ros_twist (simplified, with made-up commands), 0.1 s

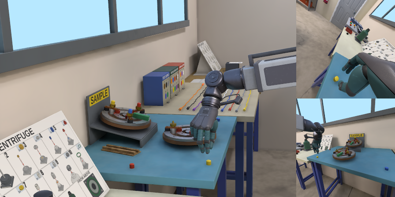R 557 52 910, 1 0 -100, 27 96 0, 30, tips 15 25 122, 23 70 123, 6 70 122, -8 31 78, -18 32 70. Base. Camera 368 1379 1369, 28 -94 -21, -96 -27 -4

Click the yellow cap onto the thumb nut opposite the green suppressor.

twist: {linear: {x: 0.001, y: -0.006, z: -0.028}, angular: {x: -0.04, y: 0.06, z: 0.04}}
gripper: {position: 0.030}
thumb: {thumb_x: 0.000, thumb_y: 0.000, thumb_z: 0.000}
index: {index_x: 0.000, index_y: 0.000, index_z: 0.000}
middle: {middle_x: 0.000, middle_y: 0.000, middle_z: 0.000}
ring: {ring_x: 0.000, ring_y: 0.000, ring_z: 0.000}
little: {little_x: 0.000, little_y: 0.000, little_z: 0.000}
cmd_vel: {linear: {x: 0.000, y: 0.000}, angular: {z: 0.00}}
